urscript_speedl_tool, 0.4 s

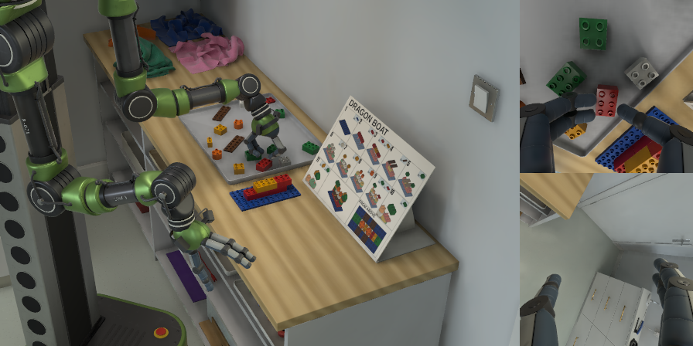R -72 1133 1282, 68 66 -31, 60 -75 -27, 126, tips 0 -75 146, 12 74 147, -12 74 147. L 17 1307 2017, 0 100 0, 83 0 -55, 26, tips 0 22 129, 12 -20 130, -12 -21 131. Base. Camera 2106, 0 56 83, 100 0 0

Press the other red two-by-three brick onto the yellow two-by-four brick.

speedl(in_tool([0.000, 0.000, 0.000, 0.00, 0.00, 0.00]), a=5) # right
rq_move(0) # right
set_thumb([0.000, 0.000, 0.000]) # right
set_index([0.000, 0.000, 0.000]) # right
set_middle([0.000, 0.000, 0.000]) # right
speedl(in_tool([0.000, -0.001, 0.017, 0.00, 0.00, 0.00]), a=5) # left
rq_move(204) # left
set_thumb([0.000, 0.000, 0.000]) # left
set_index([0.000, 0.000, 0.000]) # left
set_middle([0.000, 0.000, 0.000]) # left
set_base([0.000, 0.000, 0.000])
